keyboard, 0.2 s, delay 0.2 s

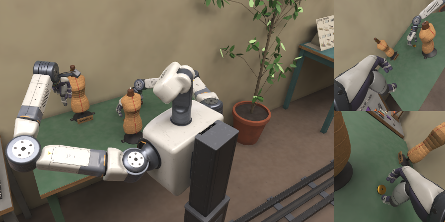R -243 1054 1408, -1 100 0, -98 -1 -18, 46, tips 15 16 125, 24 77 126, 7 77 125, -10 40 66, -22 39 59. L -430 686 1020, 0 100 0, 10 0 -100, 41, tips 15 -19 124, 24 -75 126, 7 -75 125, -10 -41 66, -21 -39 60. Base. Camera 1889, 1 59 81, 100 -1 0

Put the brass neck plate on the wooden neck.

R> a1 f13
